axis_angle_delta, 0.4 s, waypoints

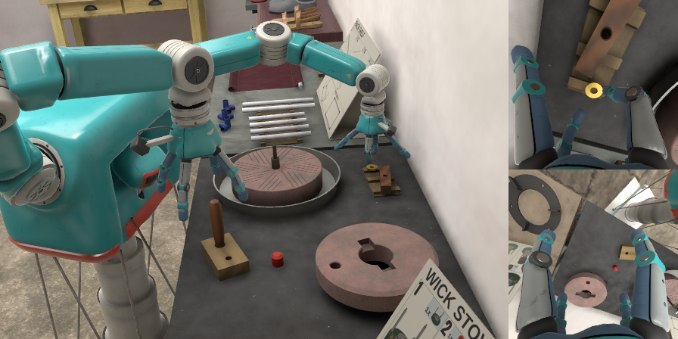R 356 -221 312, 0 0 -100, 0 100 0, 126, tips 0 -73 123, 72 0 123, 0 72 123, -72 0 123. L 548 448 53, 0 0 -100, -8 -100 0, 40, tips 0 27 123, 94 0 110, 0 -27 123, -96 0 109. Base. Camera 727 -970 785, -30 83 -47, 95 30 -8

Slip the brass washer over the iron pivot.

right position: 0.0 0.0 0.0
left position: 0.2 -0.4 -3.0; rotation: 0.74 0.08 0.67 0.7; gripper: 4.1; thumb: 0.0 0.1 0.0; index: 0.2 0.0 -0.2; middle: 0.0 -0.1 0.0; ring: 0.0 0.0 0.0
base: 0.0 0.0 0.0
